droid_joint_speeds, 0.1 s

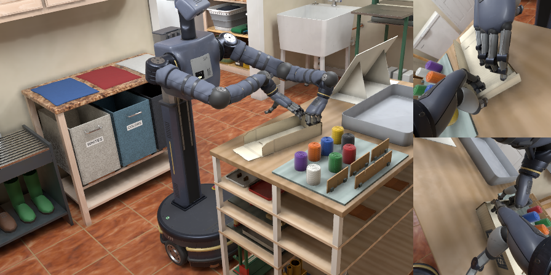R joints 75 -8 -93 88 45 -76 73, 429 212 54, -8 -1 -100, 88 47 -8, 96, tips 15 -36 106, 22 144 94, 4 130 108, -13 131 104, -31 125 83. L joints 56 32 -43 64 81 -96 -82, 582 247 40, 4 14 -99, 22 97 15, 7, tips 13 -34 123, 23 -56 123, 5 -56 120, -10 -43 56, -22 -42 51. Torso joints 674. Base. Camera 1624 -1374 973, -66 60 -45, 70 71 -9

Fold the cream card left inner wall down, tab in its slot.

[0.00, 0.00, 0.00, 0.00, 0.00, 0.00, 0.00, 0.00, 0.000, 0.000, 0.000, -0.004, -0.036, 0.010, 0.000, 0.000, 0.000, 0.000, 0.000, 0.000, 0.000, 0.000, 0.000, 0.00, 0.01, 0.00, 0.01, 0.00, 0.00, 0.00, 1.00, 0.000, 0.000, 0.000, -0.006, 0.013, 0.005, 0.000, 0.014, -0.001, 0.000, 0.000, 0.000, 0.000, 0.000, 0.000, 0.000, 0.000, 0.000, 0.00]
